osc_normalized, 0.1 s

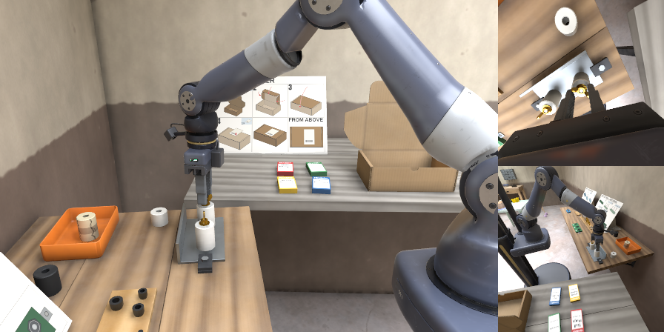R 489 -349 887, 1 0 -100, -32 -95 -1, 27. Base. Camera 482 437 1253, -11 -93 -35, -99 13 -1

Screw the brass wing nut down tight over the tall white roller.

[0.000, 0.000, 0.000, 0.000, 0.000, 0.000, 0.59, 0.000, 0.000, 0.000]
